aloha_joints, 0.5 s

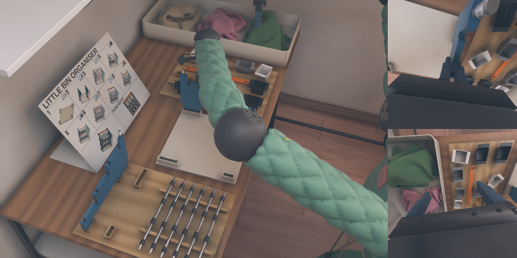R joints 16 103 -1 105 106 -101 14, 560 -690 259, 0 0 -100, 0 100 0, 110. L joints 115 -10 -108 74 -60 77 69, 708 -359 140, 0 0 -100, -13 -99 0, 10. Torso joints 485. Camera 554 723 1105, 12 -67 -73, -98 -18 0
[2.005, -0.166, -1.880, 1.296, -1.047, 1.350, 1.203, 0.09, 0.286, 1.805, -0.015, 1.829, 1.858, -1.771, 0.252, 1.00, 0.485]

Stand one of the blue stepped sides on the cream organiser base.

[1.992, -0.168, -1.886, 1.302, -1.057, 1.335, 1.201, 0.00, 0.286, 1.805, -0.015, 1.829, 1.858, -1.771, 0.252, 1.00, 0.485]
